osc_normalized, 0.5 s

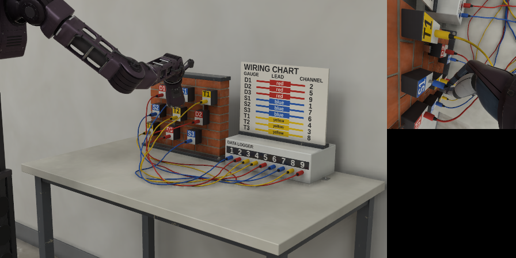R 570 -364 220, 78 52 -34, -14 -40 -91, 0, tips 12 30 105, 14 44 106, 6 36 59, -8 34 52, -17 33 47. Base. Camera -1294 -1157 561, 91 35 -22, 36 -93 0

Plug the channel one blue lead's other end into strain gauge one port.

[0.086, -0.030, 0.013, 0.000, 0.000, 0.000, 1.00, 0.000, 0.008, -0.008, 0.001, -0.008, -0.005, 0.001, 0.000, -0.023, 0.001, -0.001, -0.020, -0.003, 0.000, -0.013, 0.000, 0.000, 0.000]
